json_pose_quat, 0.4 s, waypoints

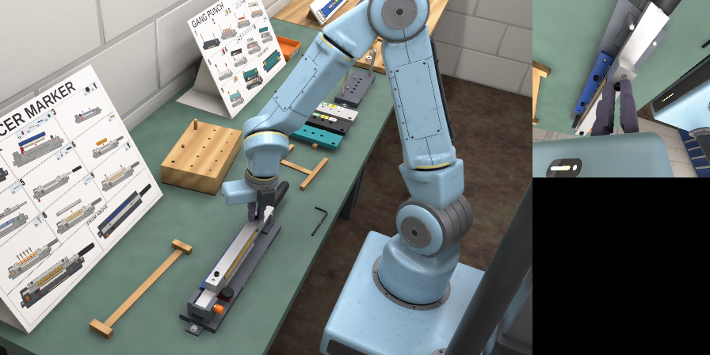R 398 74 947, 0 0 -100, -72 -69 0, 8. Base. Camera 85 862 1717, 28 -73 -62, -90 -42 9
{"arm": {"position": [0.398, 0.074, 0.947], "rotation": [0.002, -0.920, 0.391, -0.001], "gripper": 0.008}, "base": [0.000, 0.000, 0.000]}

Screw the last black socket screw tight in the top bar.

{"arm": {"position": [0.397, 0.078, 0.947], "rotation": [0.001, -0.650, 0.760, 0.000], "gripper": 0.000}}
